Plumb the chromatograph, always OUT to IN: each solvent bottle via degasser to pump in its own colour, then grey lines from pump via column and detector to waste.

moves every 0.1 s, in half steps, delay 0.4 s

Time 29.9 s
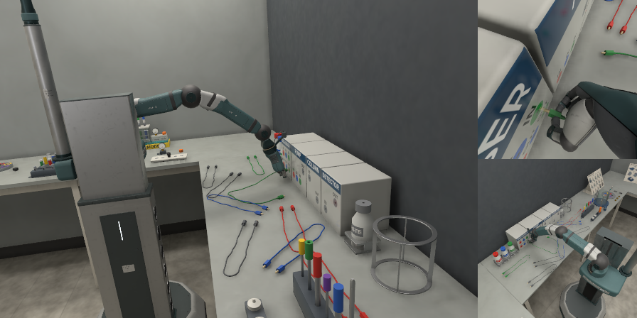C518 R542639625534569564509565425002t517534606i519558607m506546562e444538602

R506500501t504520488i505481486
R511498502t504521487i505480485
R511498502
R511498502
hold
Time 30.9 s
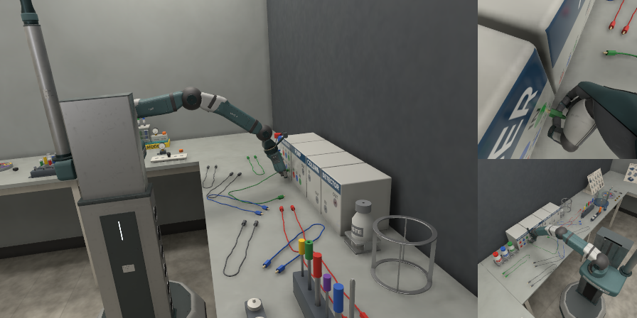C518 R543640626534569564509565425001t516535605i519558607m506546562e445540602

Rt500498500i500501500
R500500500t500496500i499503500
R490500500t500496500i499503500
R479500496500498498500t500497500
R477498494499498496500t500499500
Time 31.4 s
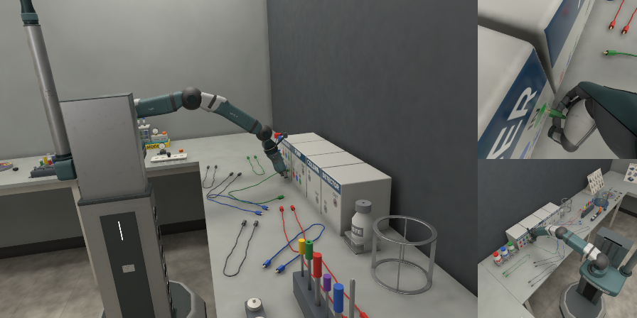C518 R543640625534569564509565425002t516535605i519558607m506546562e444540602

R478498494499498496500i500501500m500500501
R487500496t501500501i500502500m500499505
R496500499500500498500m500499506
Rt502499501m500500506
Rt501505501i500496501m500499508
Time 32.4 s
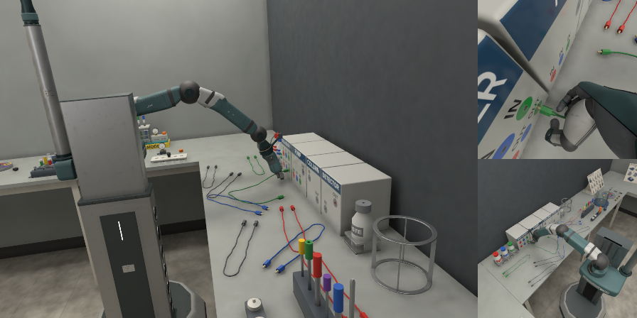C518 R538640624535568564512565425005t517532607i518562608m506544572e443534602

Rt500502500i501495499
R500500500t500503500i500495499
Rt500503500i500500499
Rt500502499i500496498
Rt501508495i502491494m500500497
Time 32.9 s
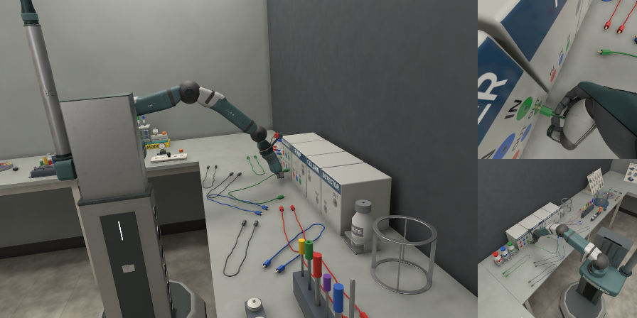C518 R538639624535568564512565425000t518536606i519554608m506543574e443533602

Rt502513492i503486491
Rt502514491i503485490m500500497
Rm500500497
Rt502515491i503485490m500500497
R502498500t502516490i503484489m500500497
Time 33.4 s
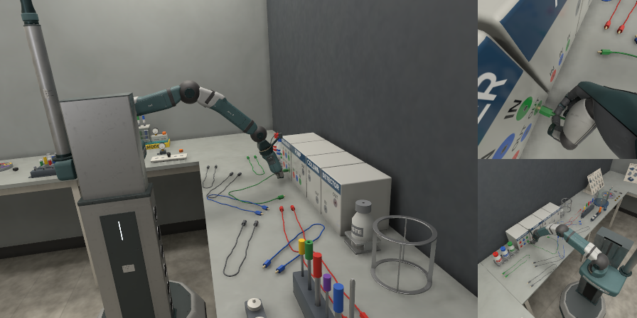C518 R538640624535568564512565425000t518538606i519552608m506543572e443533602

R504494499m500500497
R508492500m500500497
R513494502m500500497
R517496503m500500497
R519498505m500501498
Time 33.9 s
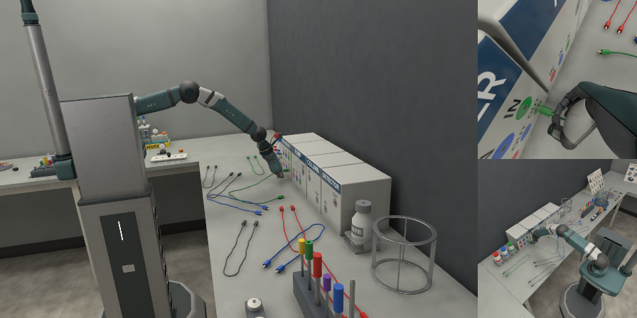C518 R538639624535568564512565425000t518538606i519551608m507544568e443533602

R522498506
R526496507
R522496506
R519492505
hold
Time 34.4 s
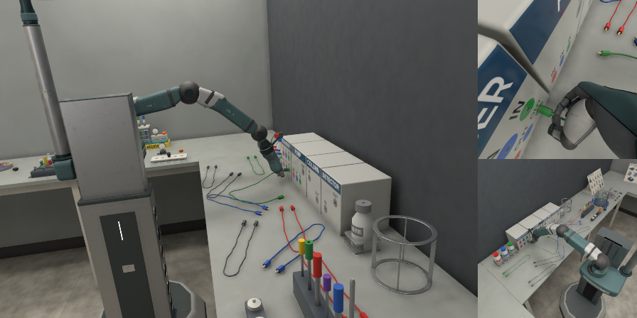C518 R539639624535568564512565425000t517538606i519551608m507544564e443535602

hold
R506496501
R496498499
R496498499
hold
Rt503517490m500501499
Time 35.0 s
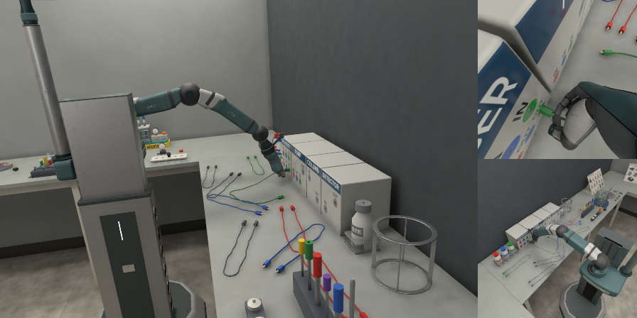C518 R540639625535568564512565425000t517538606i519551608m507545563e443535602

hold
hold
Rt502510494i502491493m500499502
Rt501499498i500504498m500499506
Rt500491501i498513500m500498509
Rt500489502i498514500m500499505
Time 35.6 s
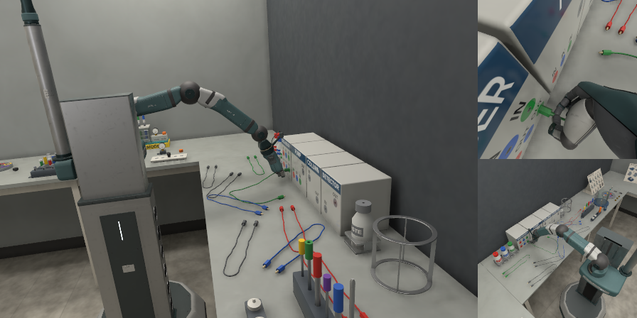C518 R540639624535568564512565425000t517539606i519551608m507545563e443534602

Rt499490502i498511501m500500502
Rt500496500i500504500m500500502
Rm500500504
R498498498t500501499i500499500
R490490492
R482480481500502500500
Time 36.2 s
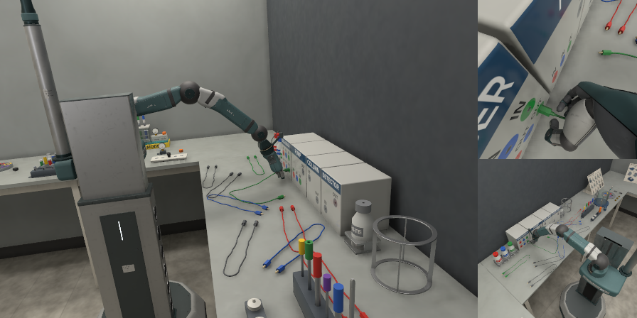C518 R539639624535568564512565425012t517528607i517566608m507544570e443534602

R471472477500504500500
R463470478
R452466483
R443464488
R449468491
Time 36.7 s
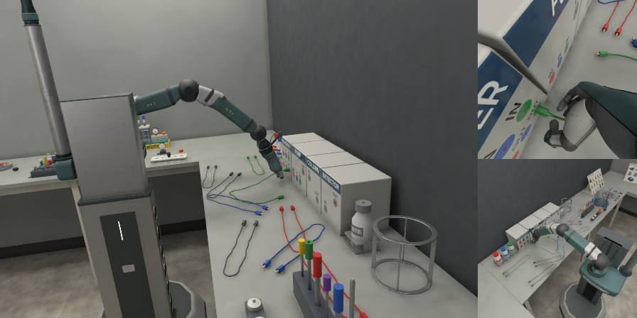C518 R537636622536568564511565424011t517528606i517566608m507543574e442528600

R462476495
R481488497
hold
hold
hold
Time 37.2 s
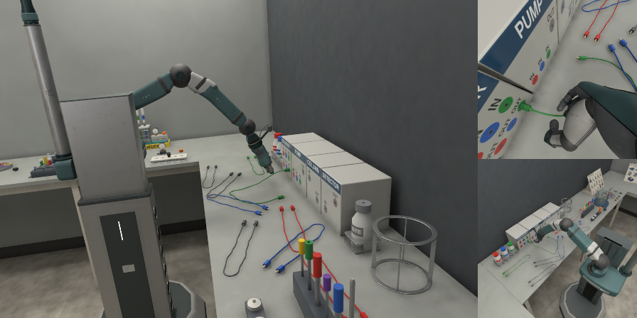C518 R525628618537568563511565424011t517528606i517566608m507543574e435513599

R501504484497494494500t500498500i500502500
R503508463494488489500
R505510442489484484500
R507512429486480480500
R506514424482478479500
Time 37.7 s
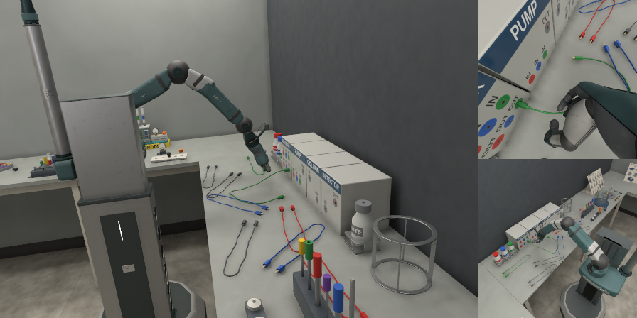C518 R523627618536568563511564424011t517528606i517566608m507543574e435512598

R506516424480478479500
R506516424480480479500
R506518424478480480500
R506520426476480480500
R504524426474482482500
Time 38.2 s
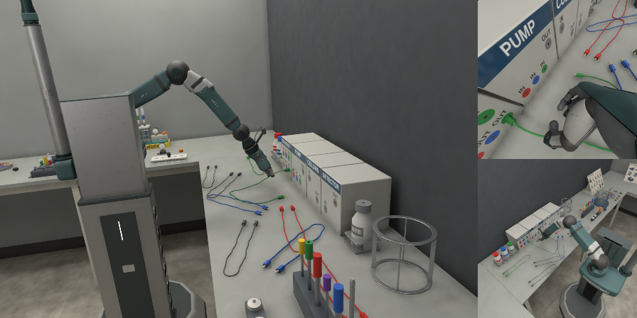C518 R525630602537570561534551421014t517526606i517568608m507543574e436513590

R505524428474482482500
R505526430472484483500
R505524432473484485500
R504522436473486487500
R503518451478490490500
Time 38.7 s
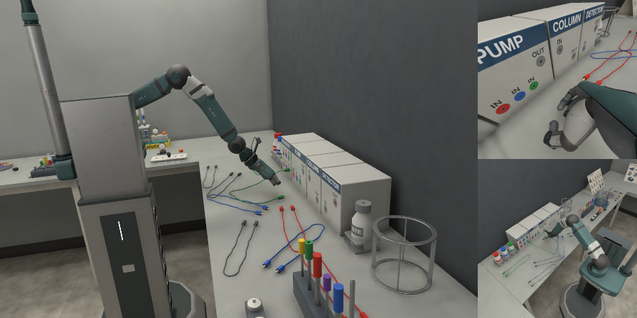C518 R526636583539576552555527421014t517526606i517568608m507543574e438518581

R502512465484494493500
R500506480
R500502492498500498500
hold
hold
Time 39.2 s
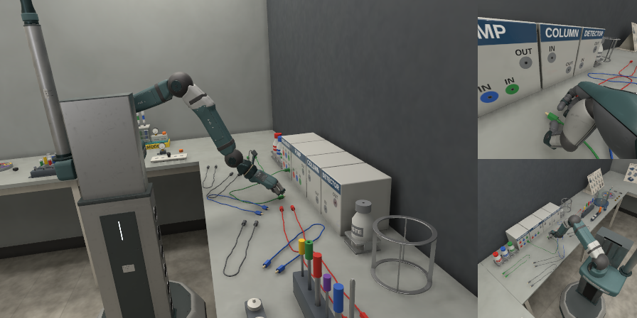C518 R528642567542582540566503425014t517526606i517568608m507543574e440525574

R508508509500498500500
R517516515500496500500
R517522515
R510522510500498500500
R503522504
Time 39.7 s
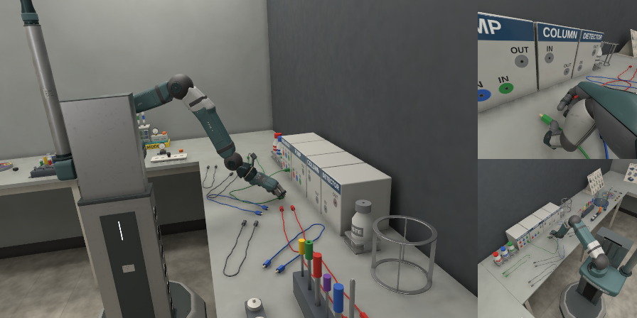C518 R528642565543582538567500425014t517526606i517568608m507543574e440526574

R500522502
R502514500
R500506500
hold
Rt500505500i500495500
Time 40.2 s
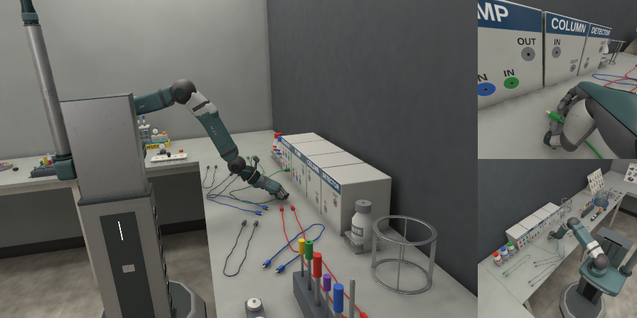C518 R531648568542582539568500427014t517526606i517568608m507543574e442532575

hold
Ri500495500
Ri501495500
hold
Rt500502500i500498500
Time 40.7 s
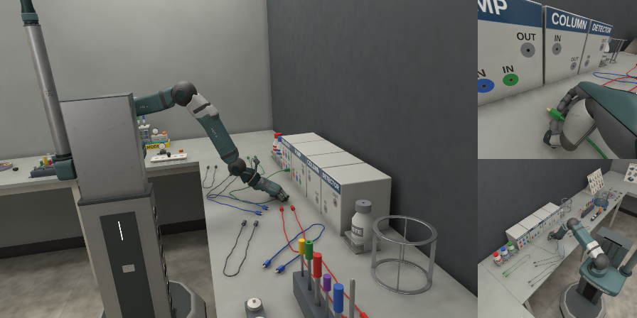C518 R531649568542582539568500427009t518530606i518564607m507543574e443532574

R500502500t500502498i500497498m500500499
Rt501512494i502488493m500500497
Rt502520489i504481488
Rt502521489i504480488m500500497
Rt502517492i504484491m500500497
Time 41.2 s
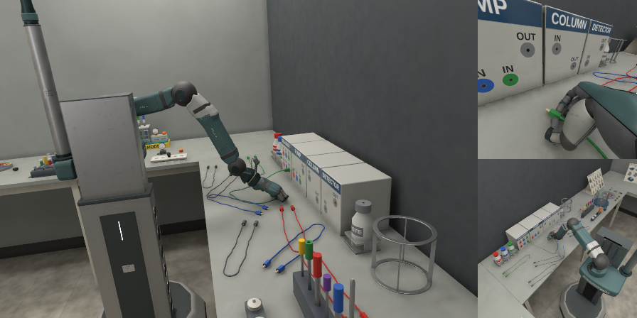C518 R531649568542582539568500427005t518532606i518560607m507543574e443532574

Rt502513494i502487494m500500497
Rt502510495i502490495m500500497
Rt502512494i502489494m500500497
Rt502511495m500500497
R500498500t501509496i500491495m500500497
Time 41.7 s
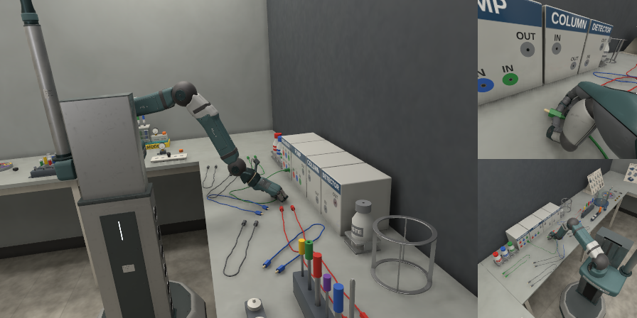C518 R531649568542582539568500427001t518534605i519557607m507544569e443532574

R500478500t502510495i500489494m500500497
R500458502m500501498
R503450506507506505500t501509495i501490495
R504460509516510509500t501509495m500501499
R507476515521516514500
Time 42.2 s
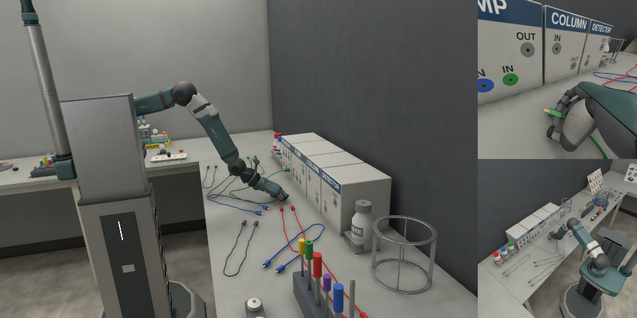C518 R531648568542582539568500427001t517534606i519558607m507544564e442531575

R508492519526520518500
R508498521526522519500
R508500521526522521500
R508502521524524522500
R506502521522524520500
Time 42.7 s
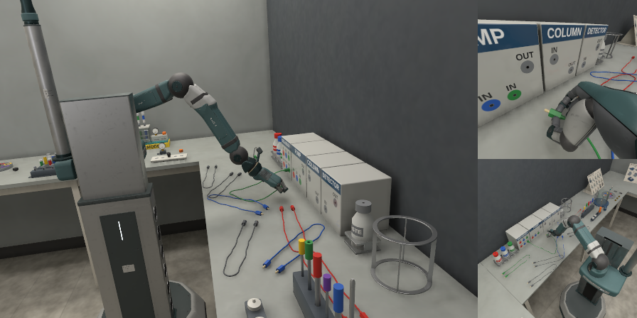C518 R532639571539579546559517421002t517534606i518558607m507545563e440524576

R506500521520526521500
R508500521521526523500
R508500523519526523500
R508502523516526521500
R520500521514524520500t502512493i503488493
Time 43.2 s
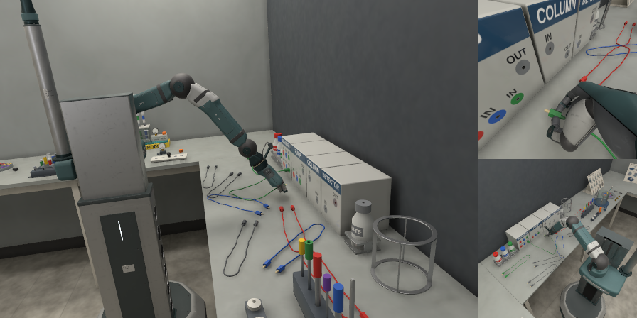C518 R534639577536575555536543417002t517534606i518558607m507545563e441525579

R532500520511520516500t501510494i502489494
R540500517506512509500
R539500511503506504500t502513493i503487493
R525500505t502515491i503485491
Rt503517490i504483489
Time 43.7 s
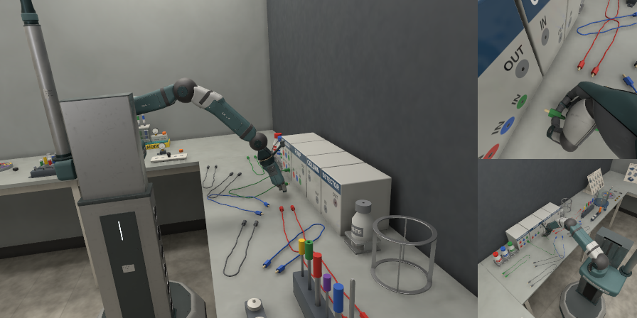C518 R538639583535574558508559420002t517534606i518558607m507545563e444532582

hold
Rt502513492i503487492m500501499
Rt501509495i502491495
hold
hold
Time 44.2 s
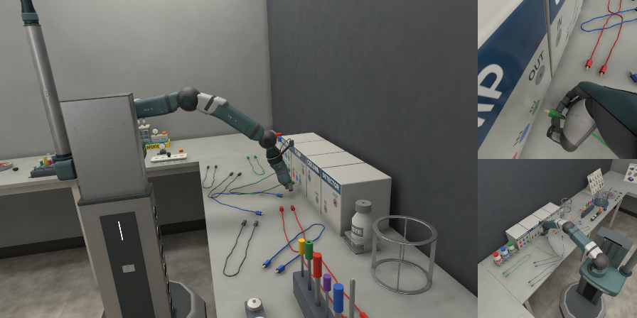C518 R544640585535574558505560420002t517534606i519557607m507545563e445539583

R508498500499498496500
R516496501499496492500
R519498503499496492500
R517500503
R513500502
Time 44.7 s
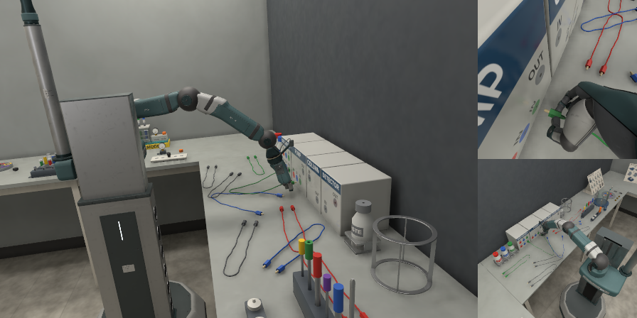C518 R544639585535574558506560420002t517534606i519558607m507546562e445539583

R513498502
hold
Rt502510495i502489494m500499501
Rt502512493i502487492
Rt503515491i502485490
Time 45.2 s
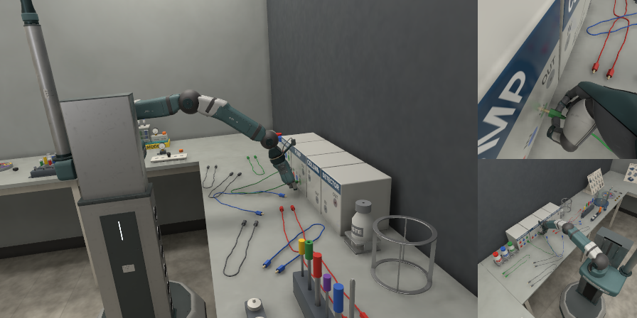C518 R548639585537573558509559420002t517535606i519558607m507546562e446542583

Rt503517490i501483489
Rt504518489i504482488
Rt504520488i504481487
R504500499t504521486i505479485
R508500499
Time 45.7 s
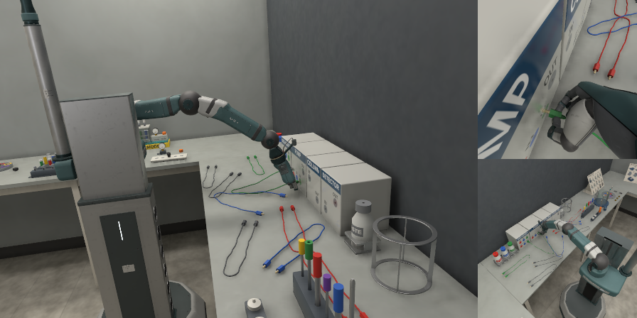C518 R549639585537573558509559420001t516535605i519557607m507545563e446543583

R510498500
R512498500t505520487
hold
hold
R506496501
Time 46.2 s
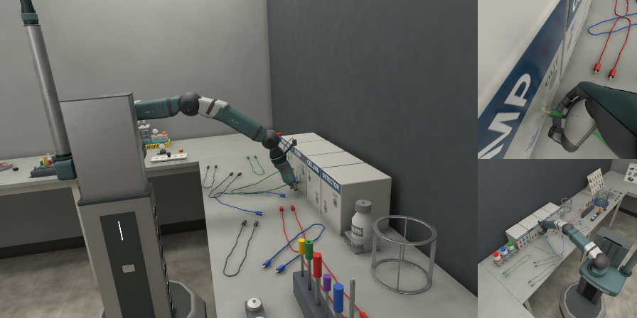C518 R549640585537573558509559420000t515536605i519558607m507545563e446544583

hold
hold
R504498501t504512494i503487493
R502498500t500501500i500498500
R502500500t500498500i500501500
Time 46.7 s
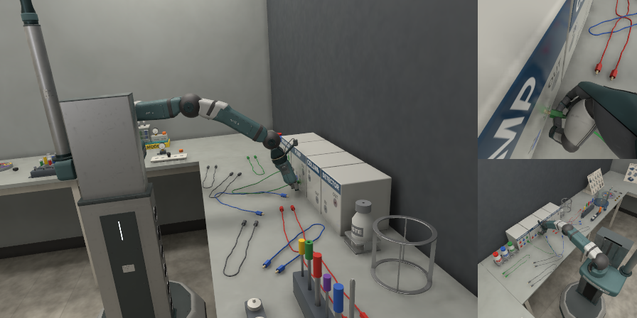C518 R550640585537573558509559420000t514536605i519558607m507545563e446545583

R500500500t500496500i500503500
R489502498500500498500t501495500i500503499
R477502496499498496500
R473500495499498494500t501499500i500502500m500500502
R478500494499498494500t502500500m500499506
R487500496i499502501m500498507
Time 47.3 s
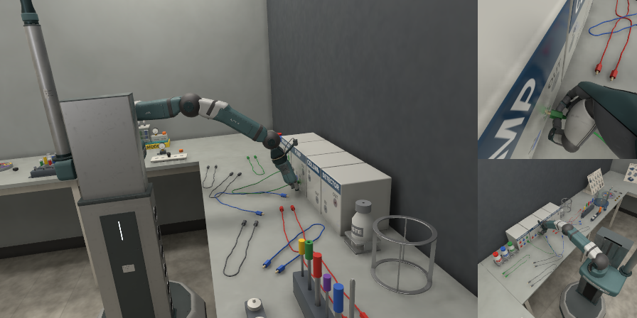C518 R550640585538572558510559420006t514532605i518561607m507545563e446543583

Rt502500501m500499507
Rm500500505
Rt501504500i500495500m499501504
Rt501505500i501495500
Ri501495500
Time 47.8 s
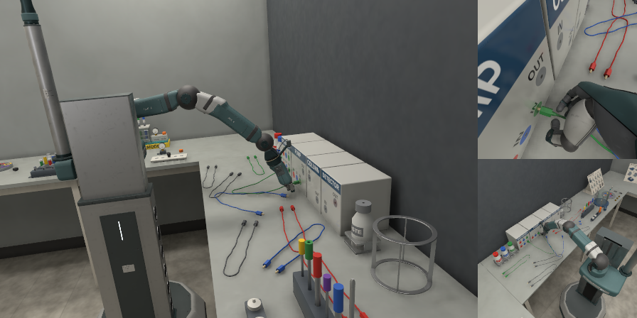C518 R545640584540572557513558419008t516530606i518564608m507543570e445537583

Ri501495500m500500501
Rt500501500i500495500
Rt500501500i500495500
Rt500502500i501495500
Rt500503500i501495499
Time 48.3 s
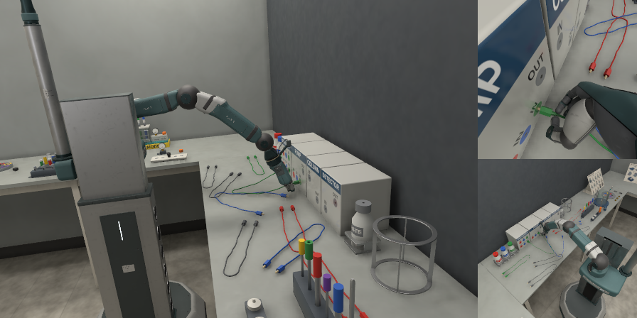C518 R545640584539572557513558419001t518535606i519558608m506544574e445537583

Rt500503500i500499499
Rt500503498i500496497
Rt501508495i502490494m500500497
Rt502513492i503486491
Rt502514491i504485490m500500497
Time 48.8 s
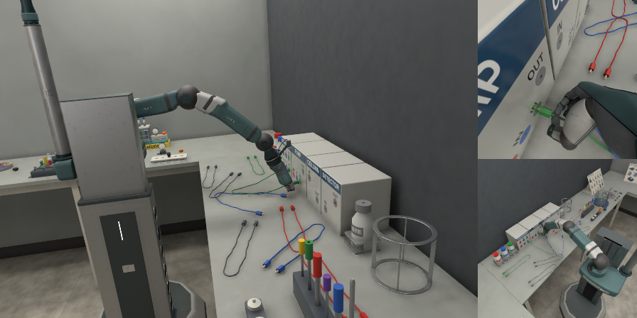C518 R545640584539572557512558419000t518537607i519553609m506544574e445537583

Rt501513493i503487492m500500497
Rt501514492i503487491m500500497
Rt502515491i504485490m500500497
R502500500t502517490i504484489m500500497
Rm500500497
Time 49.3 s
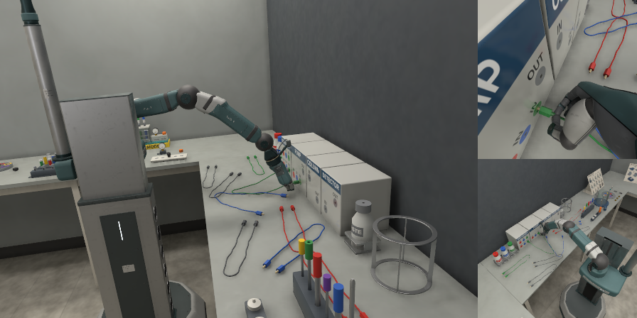C518 R545640584539572557513558419000t518538606i519551608m506544570e445537583

R504498499i504484488m500500497
R508494499t502517489m500500497
R510494500m500501498
R515496503
R517498505
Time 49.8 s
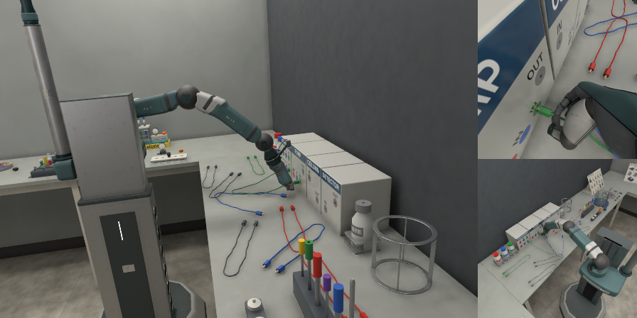C518 R545640584539572557513558419000t518538606i519551608m506544565e445537583

R521498504500498498500
R523498504
R521496504
hold
hold
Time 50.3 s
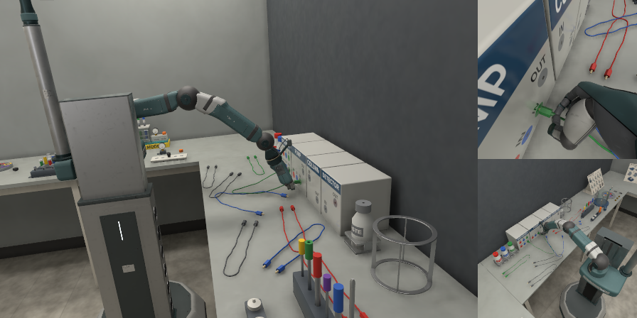C518 R546639584539572558513558419000t518538606i519551607m506545563e445538583

hold
R506496501
R498498498
R496500499
hold
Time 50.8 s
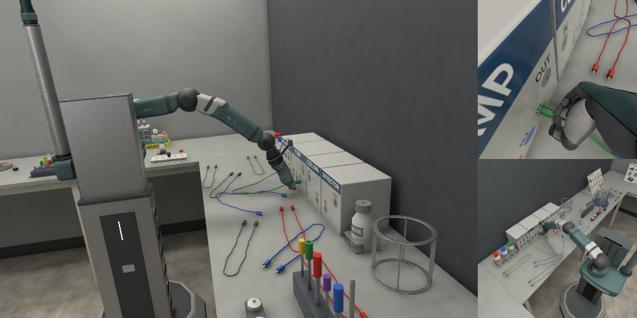C518 R547640584539572558513558419000t516538606i519551608m506545563e445539583

Rt503515491i503486490m500501499
Rt502511494i502489493
Rt502507496i502492495m500500499
hold
Rt502507497i501493496
